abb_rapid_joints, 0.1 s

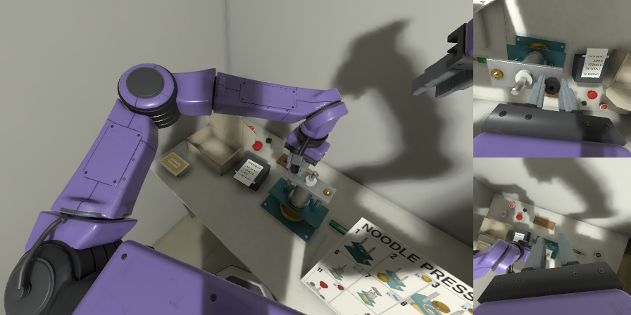R joints 156 46 63 99 85 101 9, 499 -199 530, 50 6 -86, 11 -99 0, 28. L joints 113 9 74 86 84 97 -163, 470 -44 253, 0 0 -100, 42 91 0, 29. Torso joints 744. Base. Camera 121 25 693, 58 20 -79, 33 -94 0
T_ROB_R: MoveAbsJ [155.5,45.7,62.7,99.0,84.7,100.9,9.5], vmax, fine, tool0;
T_ROB_R: g_MoveTo 27.6;
T_ROB_L: MoveAbsJ [112.8,8.8,74.3,85.9,84.0,96.8,-162.5], vmax, fine, tool0;
T_ROB_L: g_MoveTo 28.7;
Set_torso [744.0];
Set_base [0.0,0.0,0.0];

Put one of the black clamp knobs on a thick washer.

T_ROB_L: MoveAbsJ [112.8,8.8,74.3,85.8,84.0,96.9,-162.5], vmax, fine, tool0;
T_ROB_L: g_MoveTo 38.7;
